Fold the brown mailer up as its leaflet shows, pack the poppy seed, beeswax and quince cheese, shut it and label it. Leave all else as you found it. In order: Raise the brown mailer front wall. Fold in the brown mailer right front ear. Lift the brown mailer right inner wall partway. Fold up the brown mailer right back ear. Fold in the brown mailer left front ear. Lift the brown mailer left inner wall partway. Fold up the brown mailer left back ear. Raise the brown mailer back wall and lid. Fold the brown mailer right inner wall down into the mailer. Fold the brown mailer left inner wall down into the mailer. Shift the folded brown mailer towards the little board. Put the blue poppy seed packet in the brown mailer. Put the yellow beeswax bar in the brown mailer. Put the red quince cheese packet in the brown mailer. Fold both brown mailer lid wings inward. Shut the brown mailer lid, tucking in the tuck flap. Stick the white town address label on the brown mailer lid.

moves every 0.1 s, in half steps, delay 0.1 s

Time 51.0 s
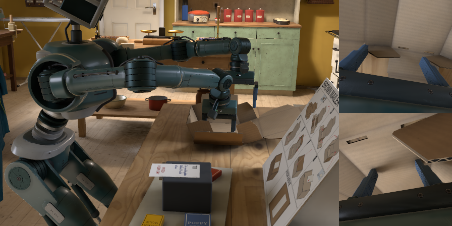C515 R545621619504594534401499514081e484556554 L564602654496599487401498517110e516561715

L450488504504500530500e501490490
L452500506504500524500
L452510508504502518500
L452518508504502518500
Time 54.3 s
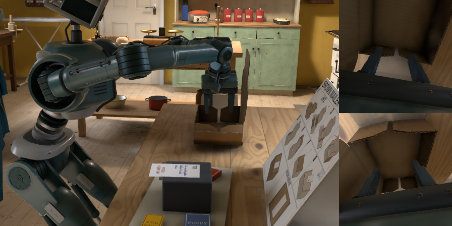C515 R543597611504595532400506497063e480546552 L550603654501599486401503517056e513562727

R480472401489430480487
R482480397489428480500
R483484395489430480487
R487494397490434482500e460508457
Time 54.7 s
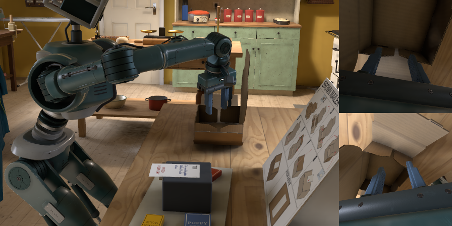C515 R539591589503596526417518447042e472546541 L550603654501599486401503517056e513562727

R493506394493438482487e459512459
R497516395496444482500
R500526398496448482494
R500552424499460484500
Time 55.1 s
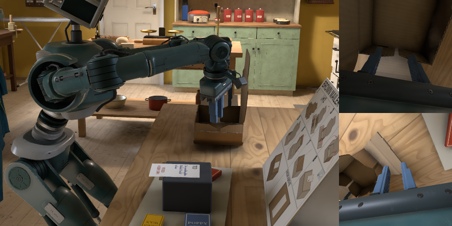C515 R537592566507597525452525416021e463550532 L550603654501599486401503517056e513562727

R502582451500472489500
R503600480503486494500
R506594506506496497504
R507548533517500494500e493522493
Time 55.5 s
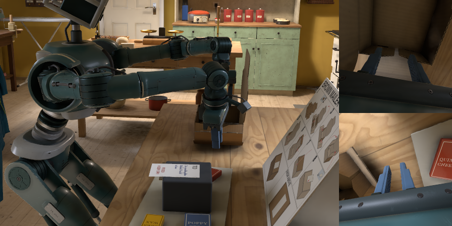C515 R537612558509596528469529409024e459561526 L550603654501599486401503517056e513562727

R507492552528500489512
R507460558534498489500
R507456555535496490517
R507460558533494490500
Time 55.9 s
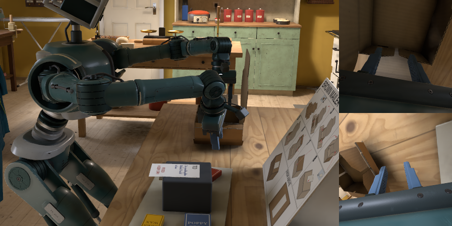C515 R538608568515587547473549417040e457562525 L550603654501599486401504517056e513562727

R508462562527492490521
R510470566518488496500
R510476569510486499500
R510486569503486500500
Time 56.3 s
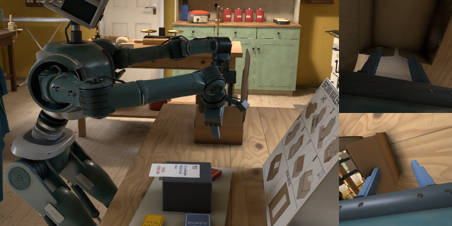C515 R540600582515577562481564425065e459564526 L550603654501599486401503517056e513562727

R508494568500486500500e535490527
R508504565500488500500e531494526
R508514565500490500500e532500527
R507522558497492500500
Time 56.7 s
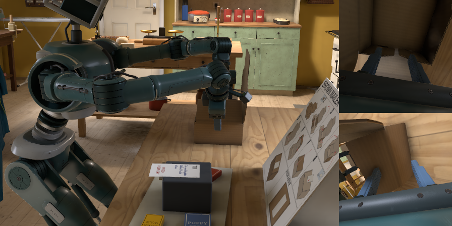C515 R541599596510577564488564424065e466563531 L550603654501599486401504517056e513561727

R507526547490494501500
R506526534475498503500
R504522521460500506494
R503516511455500506500
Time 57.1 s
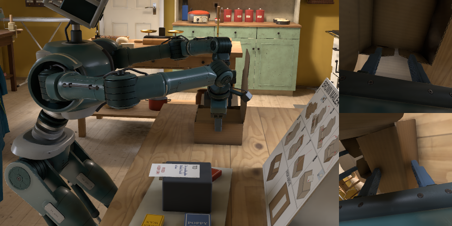C515 R542604605507584553490554416065e473562537 L550603654501599486401503517056e513561727

R501518504452500506500
R501524501449500506500
R503532500448502504493e531464562
R509538492455504489500e515468541
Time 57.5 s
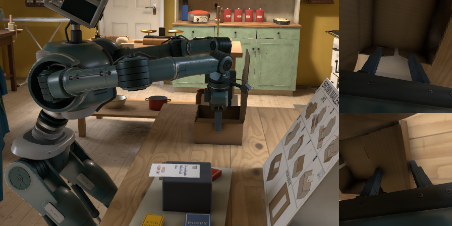C515 R542608606503598519489520403056e480553549 L550603654501599485401504517056e513561727

R516544490465504470489
R520540483477502458500
R525530483490500450485
R527520482494502449500
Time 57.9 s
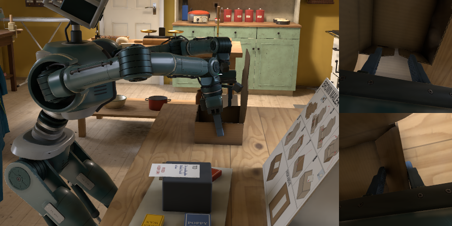C515 R545615603526597496489499401039e481547553 L550603654501599485401504517056e513562727

R524510484496502453483
R518500487497500466500
R511496486497500483490
R509494486496502493490
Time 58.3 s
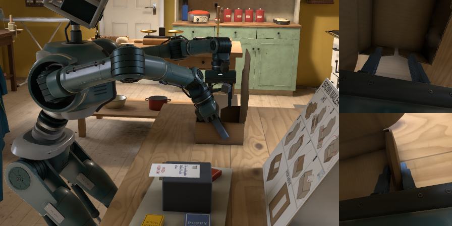C515 R548616601553585496490501401021e476547546 L550603654501599486401503517056e513562727

R506490486497502497490
R504492490497502500491
hold
hold
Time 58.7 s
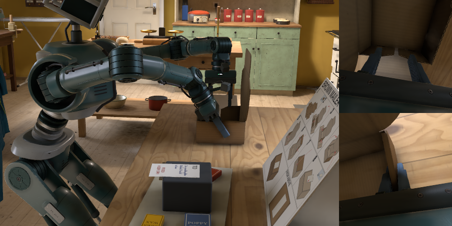C515 R549614599554584495490501401010e475546545 L550603654501599486401503517056e513562727

R504508496 L500510500
R503518494 L500504500
R503524494 L500498500
R501530496 L500492500
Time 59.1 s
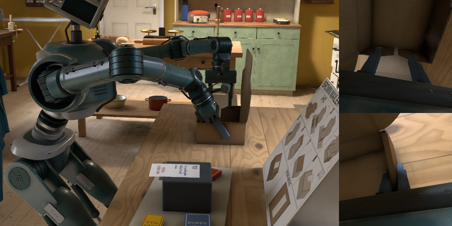C515 R549616599555584495490501401010e475547545 L550602654500599486401503517057e513561726

R501536496499504501500 L501494499500500500500
R501540496497504503500 L503498500e499492501
R500532492492504503500
R500528489486502503504
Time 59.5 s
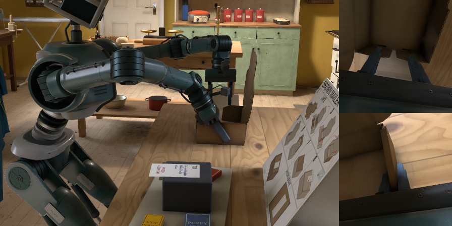C515 R549618599555583494489500401010e476548545 L550601654501599486401503517057e513560726

R499530487487502504500
R500528492490504504513
R501528487487504501500
R501528487484502499513
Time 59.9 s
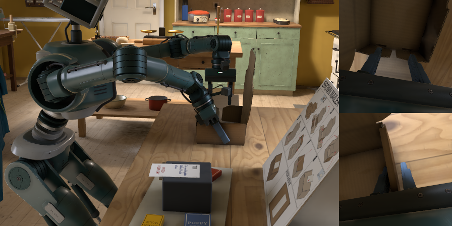C515 R549619598552584487489492401027e478547548 L550601655501599486401503517057e513560726

R501530487483502500500
R501532487483502500500
hold
hold
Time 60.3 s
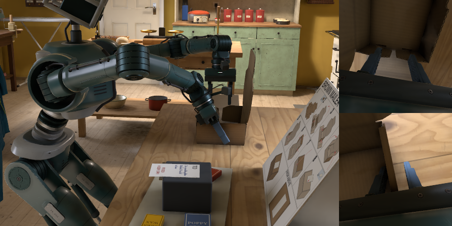C515 R549619597551583479489482402036e479546551 L550601655501599486401503517057e513560726

R503520497501500496500
R504510499507500496500
R504508499506502494500
hold
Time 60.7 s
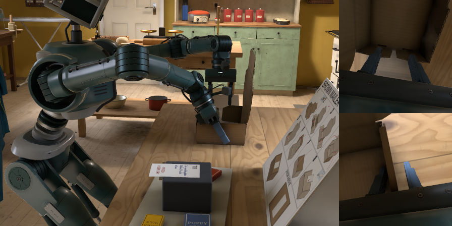C515 R549619597551584483489486402036e479546550 L550601654500599486401503517057e513560726

hold
hold
L501462504499492501500
L501426513499480504495
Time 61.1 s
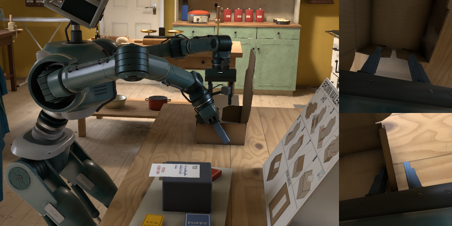C515 R549619597552584483488487402036e479546550 L550598655500599485401502515057e513559726

L501434533496456510500
R503512497499500499500 L501466547494436514495e483486540
L503486557494426517500e479494549
L503494557494426517494e477502551
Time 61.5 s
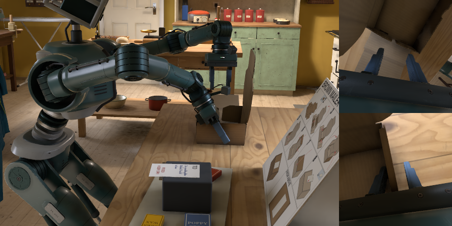C515 R549618597552583483489486402036e479546550 L550588662499598482402495480049e511555731

R501512496 L506500562494426517500e476508552
L508504571496426518490e473506552
L511510582497432520500e472506551
L517514591500440520490
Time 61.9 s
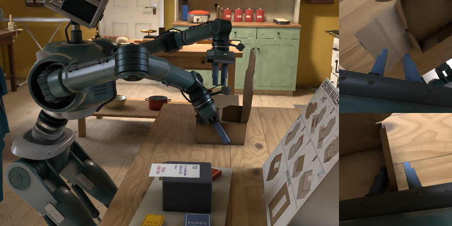C515 R549618597552583483489487402036e479546550 L552589679496597476434480428033e504556745

L518520595501446518500
L517530588503454517496
L514556565500466514500
L510582535499478510500
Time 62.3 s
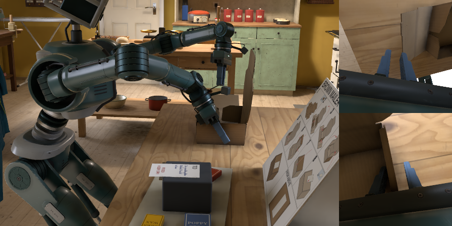C515 R549618597552583483489487402036e479546550 L555596698492596474465473410020e499561753

L506596511497490506500e491532514
L501592493493498504500e493532510
L497556472475500508500e499532504
L496516456459500513504e497524503
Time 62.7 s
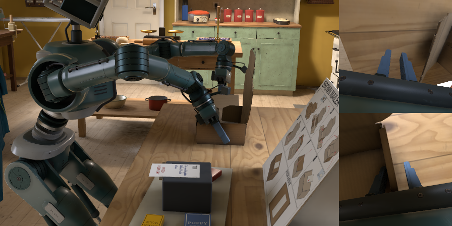C515 R549618597552583483489486402036e479546550 L555613696488593465471464412020e498568755

L499482465477500506500e503504497
L499466476501500499514
L499458467496498501500
L497458455477496508517
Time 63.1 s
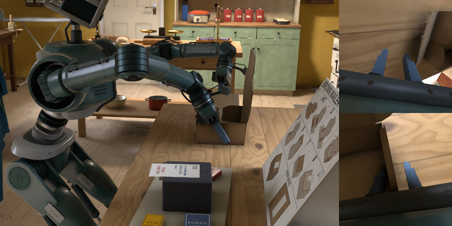C515 R549618597552583483489487402036e479546550 L555608690486589457472455415036e499568754

L494460446470494510500
L493464439475492508521
L494470435482488504500
L494478432490486501500
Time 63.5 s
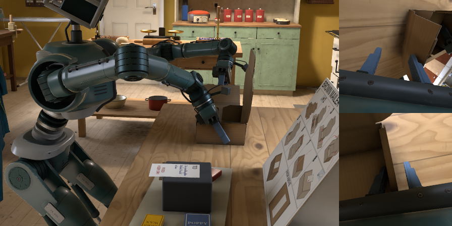C515 R549618597552583483489487402036e478546550 L553600679484578440480438424063e500569752

Re503506500 L493486431496486501500e511488486
Re501498504 L494494432500488500500
L496504434500488500500
L494514438500490500500
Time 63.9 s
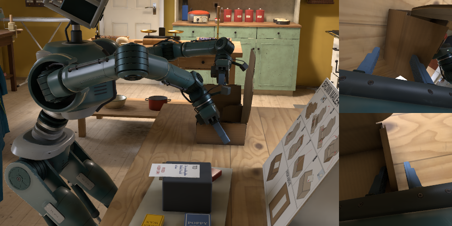C515 R549618597552583483489487402036e478546550 L552597664490577437487436424065e502567749

L494522443503492500500
L496526450510496499500
L499524465525498497500
L499520479538500496494e524458451
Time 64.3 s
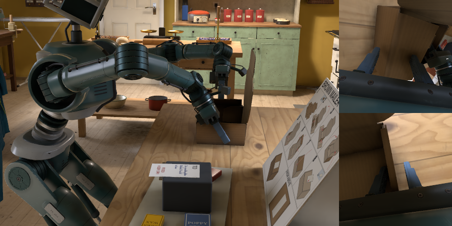C515 R549618597552583483489486402036e478545550 L550602652494582443491443418065e507566741

L500516492545500494500e526452441
L501518499548500494500
L501524501552500496500
L504528504552500493493
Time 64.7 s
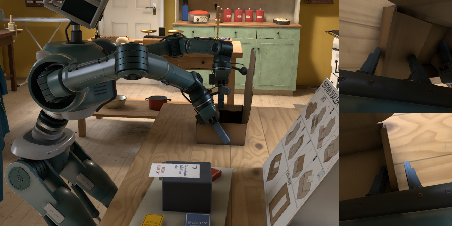C515 R549618597552583483489486402036e478545550 L550605651497595470489470405059e511559732

L510534507542498477500
L517538511530498462490
L523536511513498453500
L525526511499500450486e490492530
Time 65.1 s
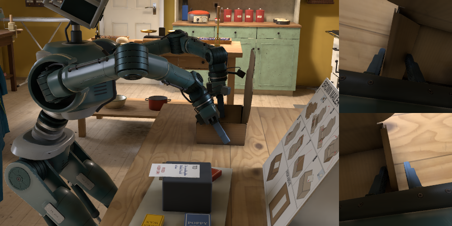C515 R549618597552583483489486402036e478545550 L552612652517598498489500401042e513554722

L528516511494500449500
L527508510494500452484
L518500510496500467500
L516498516500498483490
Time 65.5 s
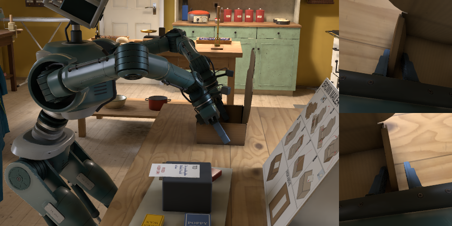C515 R549618597552584483489487402036e478545550 L557614653550586493488499401022e511553728

R503502500500500500500 L499504496501500507490
L494504492503500511491
L496504493503500506492
R501500499
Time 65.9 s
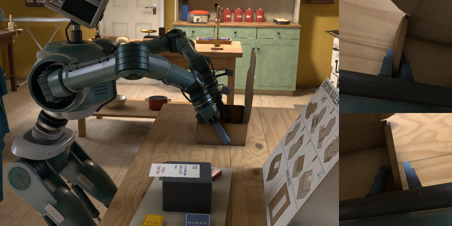C515 R549618597552584483489487402036e479545550 L557614653549587493488498401010e511553729

hold
L501506499501500499500
L507508499501502493500
L510516499501504490500
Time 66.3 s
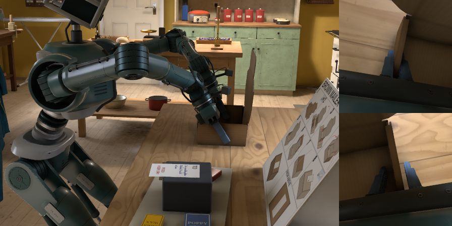C515 R549618597552584483489487402036e478545550 L557614653550586494488500401009e511553729

L507526499
L503536500
L501540501
L501538504506500503500
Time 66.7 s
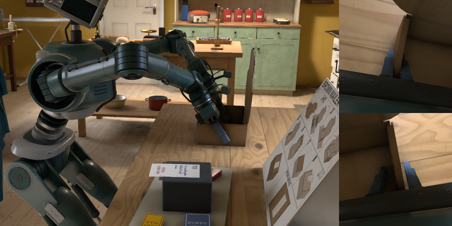C515 R549618597552583483489487402036e478545550 L558616653554584493487500401009e512554729

L501530510513500501500
L503530511517500500504
L501532513
L501534513514496500516
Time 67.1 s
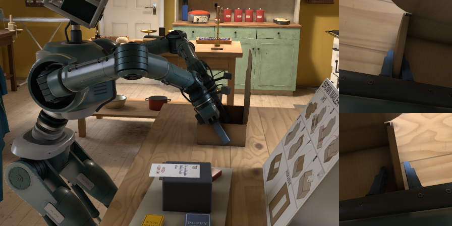C515 R549618597552583483489487402036e478545550 L558617653555584496486505401014e512554727

L503532514516498499500
L504532513517498497513e507498473
L504532513518498496500
L506532511516500496500
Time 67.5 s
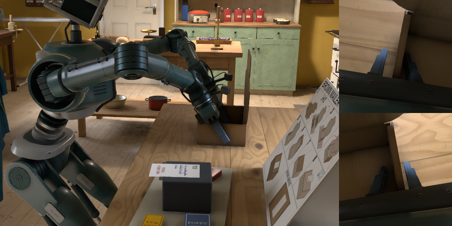C515 R549618597552583483489487402036e478545550 L558617655554584505487514402036e513553724

hold
L504528507503498497500
L504518504497498497500
L504512501494498497500
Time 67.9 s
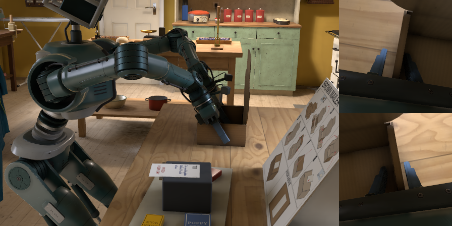C515 R549618597552583483489487402036e478545550 L558617655554584507486517402036e513552722

L504510501
hold
hold
R507498499507502499497 L504506499493500499497
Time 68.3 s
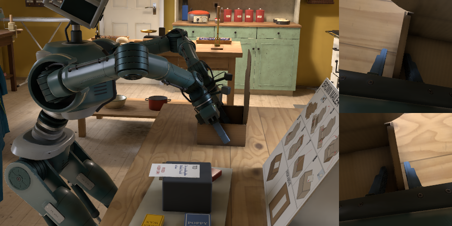C515 R549618597552584483489487402036e478545550 L558617655554584505487514402036e513552723

R511494497514502497500 L506500492484500501500
R513492496518502496497 L507494490482500501497
R511492494517502497497 L506488489483500500497
R506494497510500499497 L501488493489500500497
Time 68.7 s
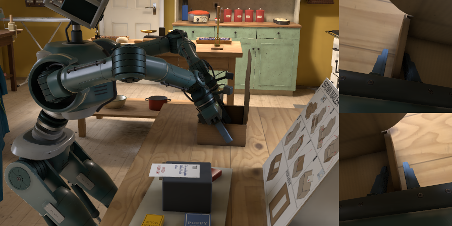C515 R551617596554584490487497401030e477546547 L559616653553584497487504401030e512554726

R501496499504500499497 L500496497494500500497
R500500500500500500497 L500500500500500500497
R500500500499500499497 L500500500500500500497
R500502500499500499497 L500500500500500500497
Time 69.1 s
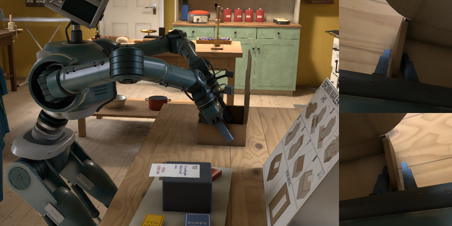C515 R551616596554584493487500401024e476547545 L559614653553584493487501401024e512554728

R500502500500500500497 L500502500500500500497
R500500500500500500497 L500502500500500500497
R500500500500500500497 L500500500500500500497
R500500500500500500497 L500500500500500500497
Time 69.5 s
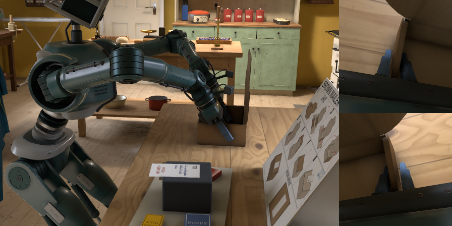C515 R551616596554584493487500401018e476547545 L559615653553584493487501401018e512554728

R500500500500500500497 L500500500500500500497
R500500500500500500497 L500500500500500500497
R500500500500500500497 L500500500500500500497
R500500500500500500497 L500500500500500500497
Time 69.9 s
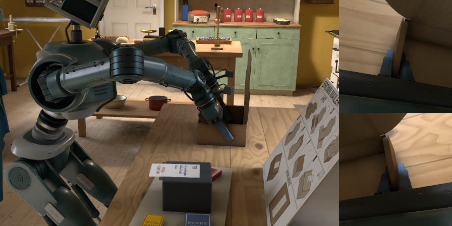C515 R551616596554584493487500401012e476547545 L559615653553584493487501401012e512554728

R500502500500500500497 L500500500500500500497
hold
R501502499500500500497 L501502501500500500497
hold
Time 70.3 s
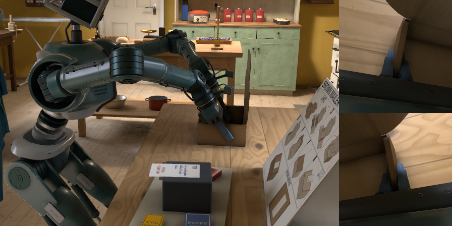C515 R551616596555584493487500401009e475547545 L559615652553584493486500401009e512554728

R499498499 L500496500
R494476497500502500500 L499476499
R487454493500504500500 L496454493501502499500
R460452480500508500500 L479452479501508499500e496470490
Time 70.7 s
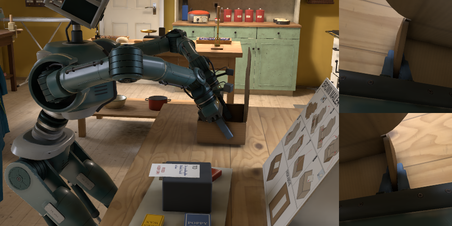C515 R551613596554584493486500401009e475546545 L559611652553584492486500401009e511553728

R439464467499512501500 L465464465500510500500
R456480476 L473480473500506500500
R484494490 L490494490
hold
